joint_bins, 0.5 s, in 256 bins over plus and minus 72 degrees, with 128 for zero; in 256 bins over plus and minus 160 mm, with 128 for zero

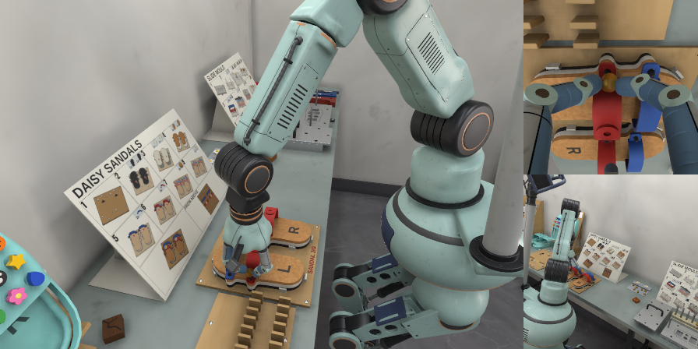R joints -39 29 108 -16 38 82, 343 285 63, 1 -7 -100, 87 -49 4, 79, tips 0 -18 147, 12 6 145, -96 56 128. Torso joints 203. Base. Camera 201 724 587, 21 -81 -54, -97 -24 -1

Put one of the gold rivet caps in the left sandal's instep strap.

128 129 128 127 127 129 115 128 128 128 128 128 128 128 128 128 128 128 128 128
